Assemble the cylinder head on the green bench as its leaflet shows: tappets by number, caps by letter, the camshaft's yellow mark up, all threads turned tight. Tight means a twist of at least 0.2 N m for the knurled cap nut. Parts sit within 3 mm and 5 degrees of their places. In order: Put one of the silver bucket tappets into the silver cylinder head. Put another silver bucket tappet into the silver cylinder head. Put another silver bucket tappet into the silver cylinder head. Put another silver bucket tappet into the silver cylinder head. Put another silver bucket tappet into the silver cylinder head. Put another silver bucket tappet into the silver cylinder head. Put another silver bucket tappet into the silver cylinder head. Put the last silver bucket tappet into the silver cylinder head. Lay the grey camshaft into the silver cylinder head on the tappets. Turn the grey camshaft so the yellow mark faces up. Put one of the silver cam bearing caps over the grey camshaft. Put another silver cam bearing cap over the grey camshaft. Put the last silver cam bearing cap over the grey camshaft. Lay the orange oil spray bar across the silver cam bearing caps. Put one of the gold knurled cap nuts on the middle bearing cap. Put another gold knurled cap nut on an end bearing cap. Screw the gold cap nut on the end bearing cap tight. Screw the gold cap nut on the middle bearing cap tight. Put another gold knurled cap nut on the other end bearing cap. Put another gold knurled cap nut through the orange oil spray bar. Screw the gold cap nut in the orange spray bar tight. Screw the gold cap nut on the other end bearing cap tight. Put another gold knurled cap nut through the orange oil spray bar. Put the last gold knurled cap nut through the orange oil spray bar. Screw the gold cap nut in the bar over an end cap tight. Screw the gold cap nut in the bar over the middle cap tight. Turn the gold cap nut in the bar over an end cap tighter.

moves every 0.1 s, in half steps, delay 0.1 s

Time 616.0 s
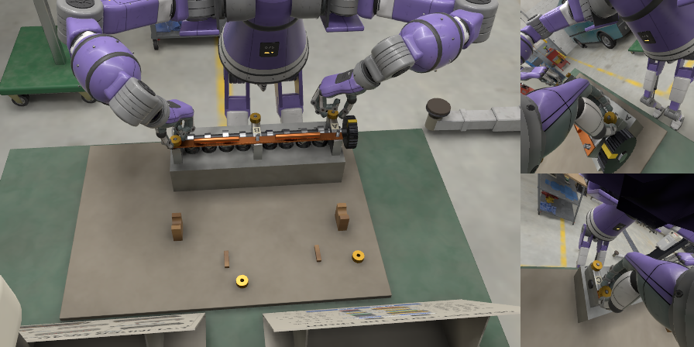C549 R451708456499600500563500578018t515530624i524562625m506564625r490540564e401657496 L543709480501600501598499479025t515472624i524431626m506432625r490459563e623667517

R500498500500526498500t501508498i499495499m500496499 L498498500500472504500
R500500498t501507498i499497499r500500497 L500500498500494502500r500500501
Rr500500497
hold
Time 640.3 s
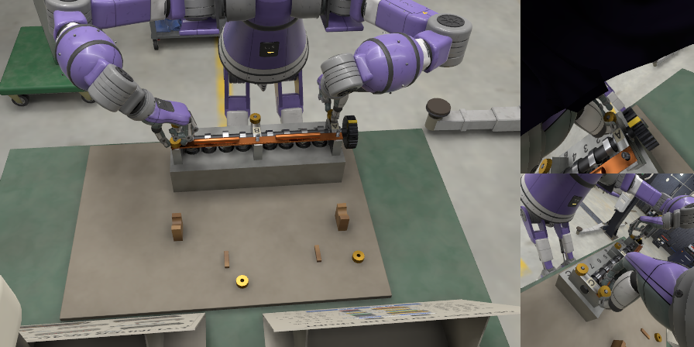C549 R451708456499600500593500537021t515529625i524566625m506564625r490541566e393661505 L542709480500600500499500400022t517468624i525429625m504434625r490457556e600666491

R500500500t501509497i499494499m500498499r500500497 L503462480500482500500t499511500i499497500m502494499r500501505e500476504
L503476468500470500500i499500500r500501505
Rt500504499i500498499m500500501r500500497 L505488460500464500500i499503500m501499500r500501505
Rt501505499i500497499m500499500r500500497 L505490458500462500500t499501500i500503500r500501505
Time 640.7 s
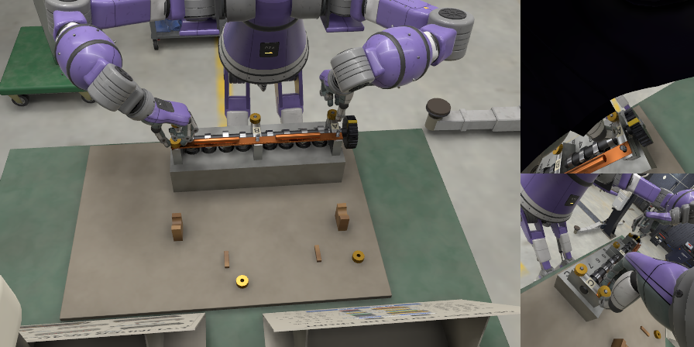C549 R451708456500600500593500536019t515530624i523564626m506563625r490541563e393661505 L543702475500600500514500401036t516478624i524426625m506428625r490458561e600662492

Rt501506499i500496499 L505496458500462500500
Rt501505499i499497499m500499499r500500497 L505498458500460500500
Rt501506498i499496499 L505500460500462500500e504496504
Rm500499499r500501498 L505500458498462500500e504496504
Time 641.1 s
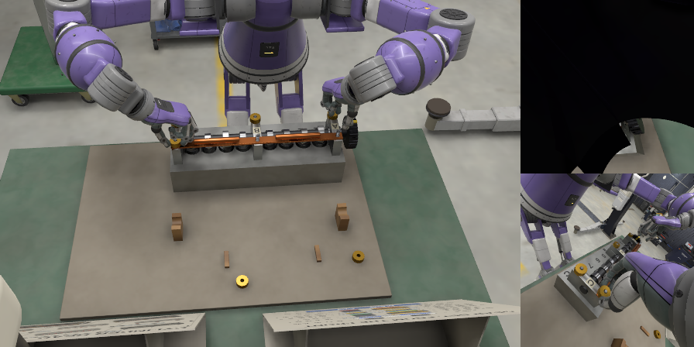C549 R451708455500600500593500536019t515530624i524565625m506564625r490541559e393661506 L544701466500600501541501409035t515478624i524428625m506428625r490459566e601663492

Rt501507498i499495499m500498499r499501498 L505498458498462500500e502496502
L505500458500462500500e502500502
L505502458500462500500e500498500
Rr500501499 L505508460500462500500
